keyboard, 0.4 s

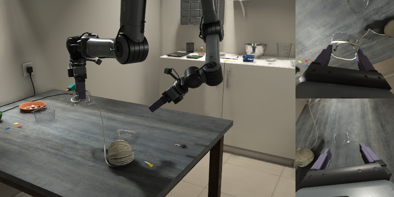R 32 424 1315, -70 64 30, 39 0 92, 88. L -294 368 1317, 0 100 0, 33 0 -94, 75. Base. Camera 592, 0 29 96, 100 2 0

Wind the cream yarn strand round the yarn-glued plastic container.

L> d22 r2 w6 q13 x2
